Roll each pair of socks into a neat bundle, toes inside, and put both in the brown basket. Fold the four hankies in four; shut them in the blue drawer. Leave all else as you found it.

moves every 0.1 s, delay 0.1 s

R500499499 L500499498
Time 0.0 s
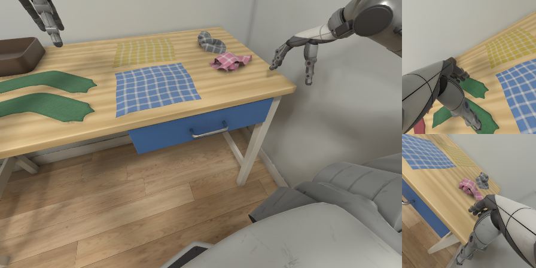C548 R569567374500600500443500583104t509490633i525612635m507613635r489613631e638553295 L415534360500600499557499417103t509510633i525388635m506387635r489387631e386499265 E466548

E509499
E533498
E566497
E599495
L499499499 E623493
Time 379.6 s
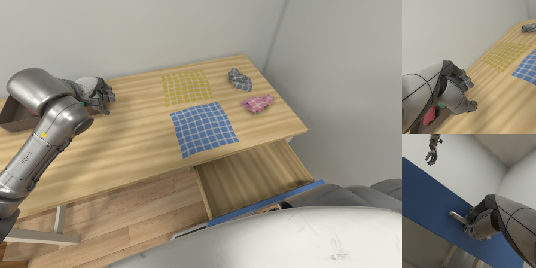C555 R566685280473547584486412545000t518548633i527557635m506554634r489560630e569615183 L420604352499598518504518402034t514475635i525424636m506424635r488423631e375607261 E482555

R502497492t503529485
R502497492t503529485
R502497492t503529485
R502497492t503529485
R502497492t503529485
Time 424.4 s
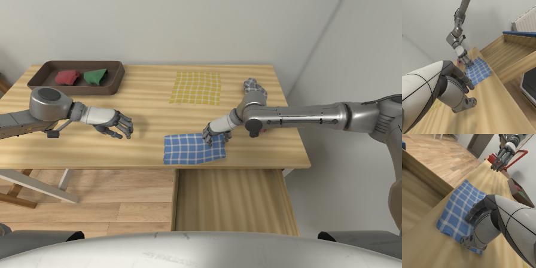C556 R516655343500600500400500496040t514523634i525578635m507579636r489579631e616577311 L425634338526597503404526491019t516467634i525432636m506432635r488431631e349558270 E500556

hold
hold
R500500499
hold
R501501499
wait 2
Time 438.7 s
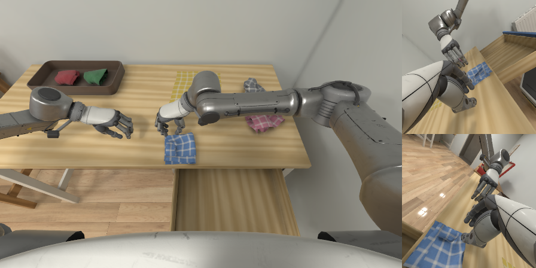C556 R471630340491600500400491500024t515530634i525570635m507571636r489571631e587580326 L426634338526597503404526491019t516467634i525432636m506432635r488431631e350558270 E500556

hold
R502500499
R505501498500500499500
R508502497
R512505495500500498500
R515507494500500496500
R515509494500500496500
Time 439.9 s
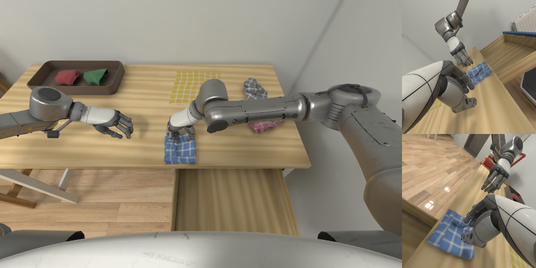C556 R482639336503600500400503500024t515530634i525570635m507571636r489571631e592581324 L426634338526597503404526491019t516467634i525432636m506432635r488431631e349558270 E500556

R504517496500500495500
R502518497500500495500
R498517498500500496500
R495516498
R491513498
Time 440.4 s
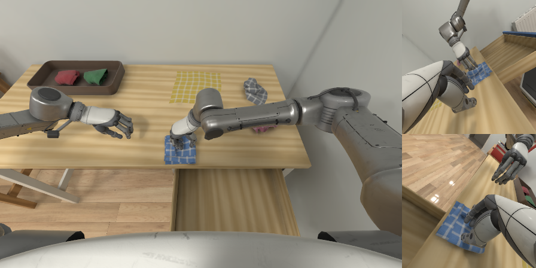C556 R483649335512599499401512500024t515530634i525570635m507571636r489571631e588585324 L426634338526597503404526491019t516467634i525432636m506432635r488431631e350558270 E500556

R487508498
R484504499501500502500
R482501498501500503500
R483500499500500503500
R483499499500500503500
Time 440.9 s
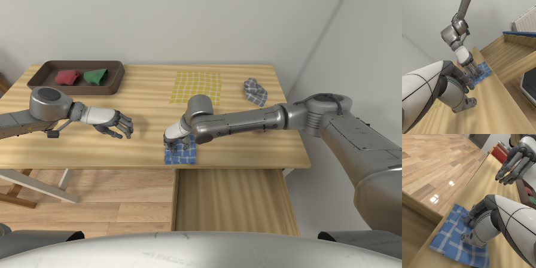C556 R475652334510600500400510500024t515530634i525570635m507571636r489571631e581589324 L426634338526597503404526491019t516467634i525432636m506432635r488431631e350558270 E500556

R482499498501500503500
R482499498
R483499498500500502500
R483498499500500503500
R484496499500500503500
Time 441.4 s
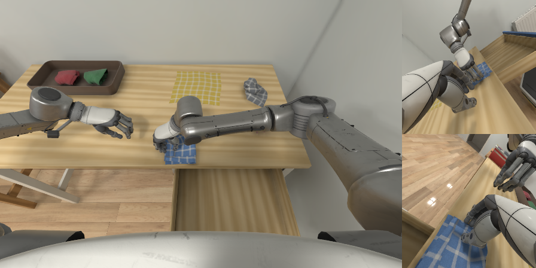C556 R465652334506600500400506500024t515530634i525570635m507571636r489571631e573591324 L426634338526597503404526491019t516467634i525432636m506432635r488431631e350558270 E500556

R486492499500500503500
R489487499500500503500
R494483499500500503500
R498481499501501503500
R501481500501502503500
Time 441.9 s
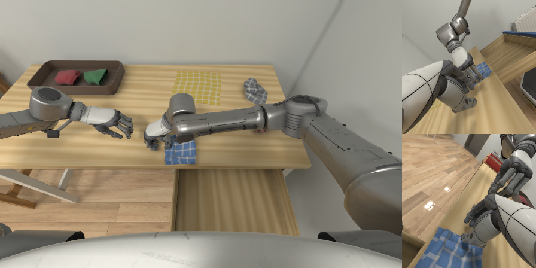C556 R458646334501600500400501500024t515530634i525570635m507571636r489571631e571590325 L426634338526597503404526491019t516467634i525432636m506432635r488431631e350558270 E500556

R505482501500502503500
R508482502500502504500
R511483502500503504500
R514486503500503503500
R516488503500502502500
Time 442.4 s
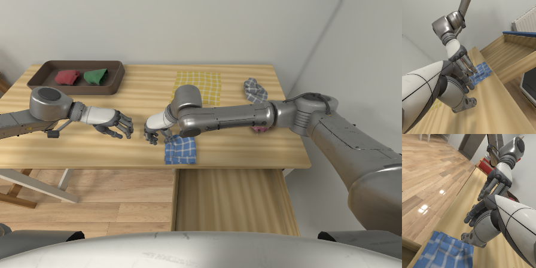C556 R461637335494600500400494505024t515530634i525570635m507571636r489571631e578589325 L426634338526597503404526491019t516467634i525432636m506432635r488431631e350558270 E500556

R516489503500501502500
R517490504500502502500e517492499
R517491503500502502500
R514493502
R510496501500501501500
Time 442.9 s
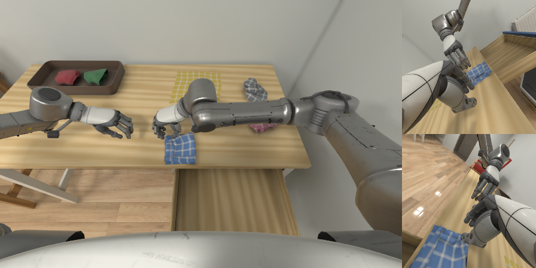C556 R470632338490600501401490508024t515530634i525570635m507571636r489571631e587586323 L426634338526597503404526491019t516467634i525432636m506432635r488431631e350558270 E500556

R506498501
hold
hold
hold
hold
R509497501500503501500t500499500i500502500m500502500r500502500
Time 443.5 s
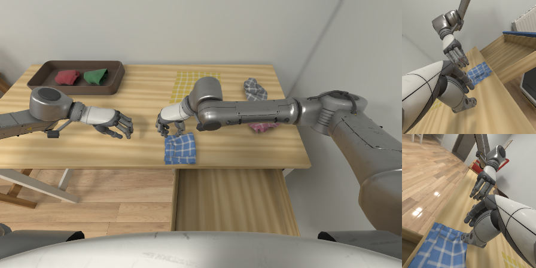C556 R471631338490599501401490509024t515530634i525570635m507571636r489571631e588585323 L426634338526597503404526491019t516467634i525432636m506432635r488431631e350558270 E500556

R518495505500506501500t499497500i500504500m500504500r500504500
R527493509501509501500
R533491513501512501500
R536491514501514501500
R536492514501515501500
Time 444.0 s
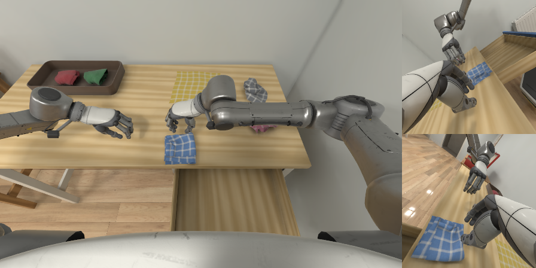C556 R484628344488599503404488524031t515527634i525574635m507574636r489575631e602586316 L426634338526597503404526491019t516467634i525432636m506432635r488431631e349558270 E500556

R536493515501515501500
R535493516501515502500
R535494516501515502500
R535495516501515501500
R534496516501516501500
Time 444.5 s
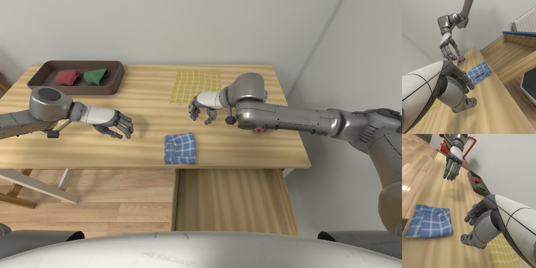C556 R502625353487599508415484550031t515527634i525574635m507574636r489575631e615588306 L426634338526597503404526491019t516467634i525432636m506432635r488431631e349558270 E500556

R532497517501516501500
R530498517501516501500
R529499517501516500500
R528500517500516500500
R527500517500516500500
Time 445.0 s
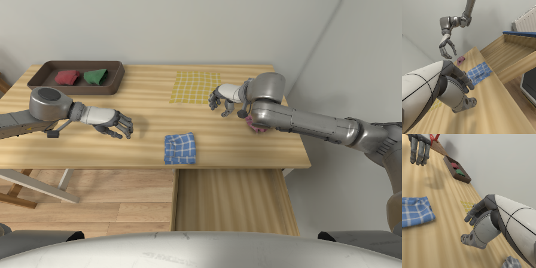C556 R519624363488598513434483574031t515527634i525574635m507574636r489575631e621591298 L425634338526597503404526491019t516467634i525432636m506432635r488431631e349558270 E500556

R526501517501515500500
R525502517501515500500
R525502517500516499500e499503498
R523502517500516499500e498503500
R522503518501516500500e496506500
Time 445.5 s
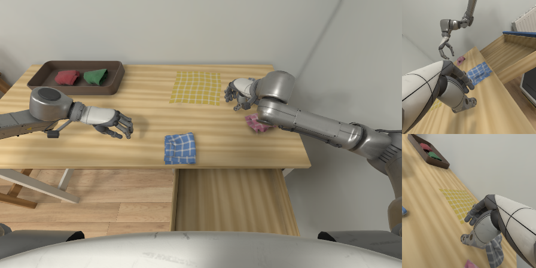C556 R533625373493599515459483590031t515527634i525574635m507574636r489575631e622593296 L425634338526597503404526491019t516467634i525432636m506432635r488431631e349558270 E500556

R522505518501516500500
R521505519500516499500
R519506518500515499500
R515505514501512500500
R510504510501509500500
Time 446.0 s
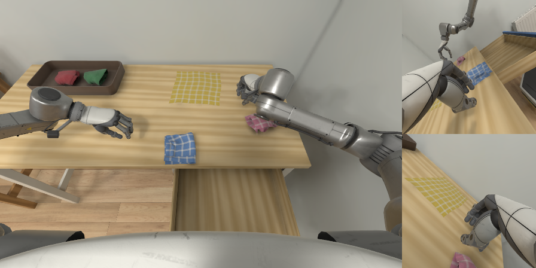C556 R544628383497599517486483598031t515527634i525574635m507574636r489575631e619597296 L425634338526597503404526491019t516467634i525432636m506432635r488431631e349558270 E500556

R506501505
R502500500500502499500
hold
R500499499
hold
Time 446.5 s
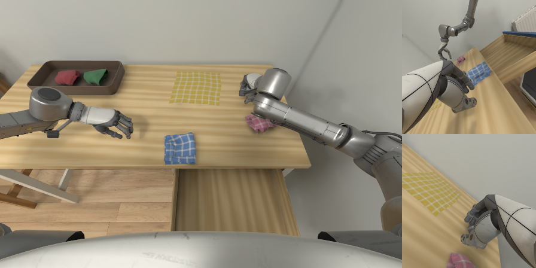C556 R546629386499598517493483598031t515527634i525574635m507574636r489575631e617598297 L425634338526597503404526491019t516467634i525432636m506432635r488431631e349558270 E500556

hold
hold
R500499499
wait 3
L502498500
L508495505502499498500
L519490514505497495500e504506509
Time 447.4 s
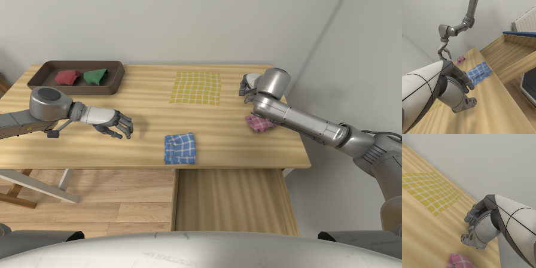C556 R546629386499598517493483598031t515527634i525574635m507574636r489575631e617598297 L426634339526597503404526491019t516467634i525432636m506432635r488431631e350559270 E500556

L531484525509495491500e506507514
L540478534512493488500e508510517
L545473541513490487500e511514521
L548472545512487488500e514515525
L548474546510484490500e517516528
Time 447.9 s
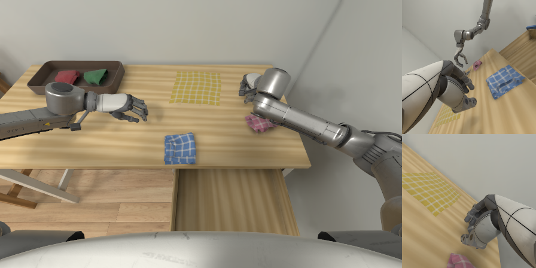C556 R546629386499598517493483598031t515527634i525574635m507574636r489575631e617598297 L446623357542588525412546485019t516467634i525432636m506432635r488431631e354564280 E500556

L547480542507483493500e520515531
L545491533502485498500e523516532
L545505520497488505500e526516533
L544516505493491510500e528514533
L542525487488497515500e529511532
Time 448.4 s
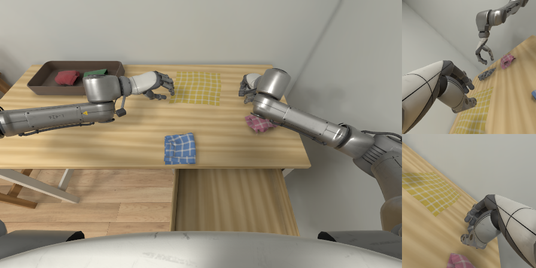C556 R546629386499598517493483598031t515527634i525574635m507574636r489575631e617598296 L470619376536586537420549465019t516467634i525432636m506432635r488431631e367570297 E500556

L538529471486504519500e530507531
R500499499 L534529457485510521500e529502529
L527525450486514520500e528500526
L519520450487516519500e525499522
L512515453488516516500e522498519
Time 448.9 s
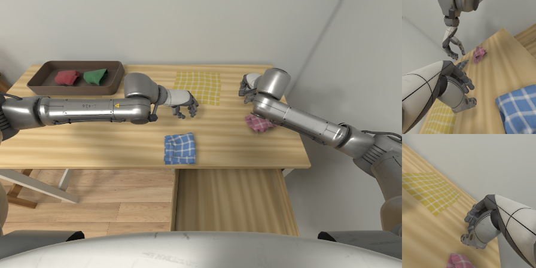C556 R546629386499598517493483598031t515527634i525574635m507574636r489575631e617598296 L487635356506599511405509471019t516467634i525432636m506432635r488431631e381573311 E500556

L507509462491513512500e518497515
L503505473494510509500e513497511
L501501486496505505500
hold
L500499499500500500500
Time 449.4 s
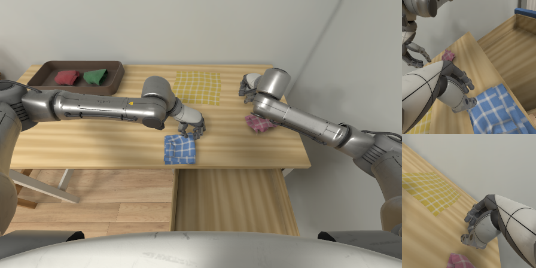C556 R546629386499598517493483598031t515527634i525574635m507574636r489575631e617598296 L489639341489599499401489489019t516467634i525432636m506432635r488431631e386571316 E500556

hold
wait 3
L499499499
hold
hold
L500502498t500502500i500498500m500498500r500499500
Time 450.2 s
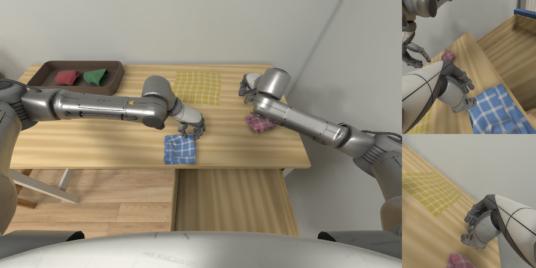C556 R546629386499598517493483598031t515527634i525574635m507574636r489575631e617598296 L489639341489599499401489489019t516467634i525432636m506432635r488431631e386571316 E500556

L500506498t499505500i500495500m500495500r500495500
L501510498500500499500t499507500i500493500m500493500r500493500
L501512498t499506500i500494500m500494500r500494500
L501513498
L501513498500500499500
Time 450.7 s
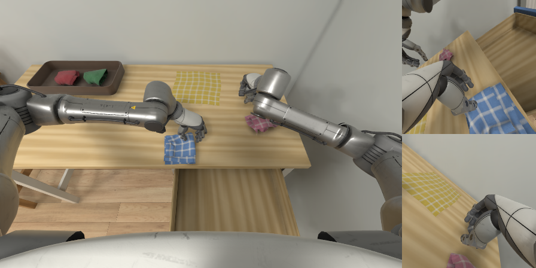C556 R546629386499598517493483598031t515527634i525574635m507574636r489575631e617598296 L489644340490600499401490489034t514474634i525424636m506424635r488424631e387576315 E500556

L501513498
L500513498
L500513499
L500513499
L500510499
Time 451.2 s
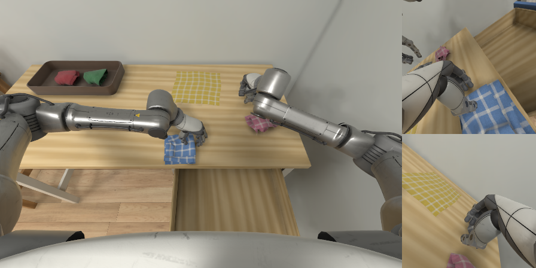C556 R546629386499598517493483598031t515527634i525574635m507574636r489575631e617598296 L490652340491600499401491489034t514475634i525424636m506424635r488423631e387581313 E500556

L500507499
hold
L499501499
hold
hold
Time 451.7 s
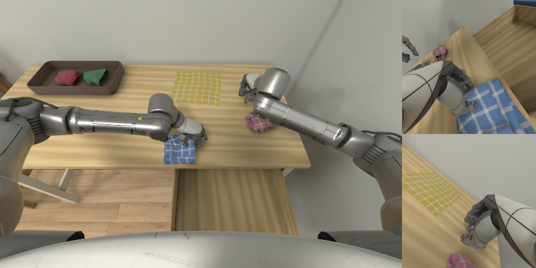C556 R546629386499598517493483598031t515527634i525574635m507574636r489575631e617598296 L490654340491600499401491489034t514475634i525424636m506424635r488423631e388582313 E500556

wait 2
L500501499
hold
L500502499
L499502499
L499502499
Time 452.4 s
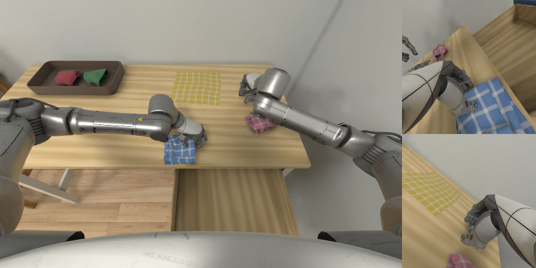C556 R546629386499598517493483598031t515527634i525574635m507574636r489575631e617598296 L490655340491600499401491489034t514475634i525424636m506424635r488423631e388583312 E500556

hold
L499502499
L499502499500500500500
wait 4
Lt501496500i500503500m500503500r500504500
L498501498t501495500i500505500m500505500r500505500
L497501498r500505500
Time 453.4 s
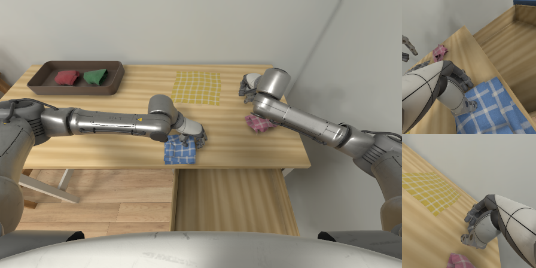C556 R546629386499598517493482598031t515527634i525574635m507574636r489575631e617598297 L490655340492600499401492489032t515473634i525425635m506425635r488425631e387583312 E500556

L496501499t501496500i500505500m500505500r500505500
L496501499i500505500m500505500r500505500
L496501498t500497500i500505500m500505500r500505500
L497502498t500497500i500505500m500505500r500505500
L497502498t500497500i500505500m500505500r500505500
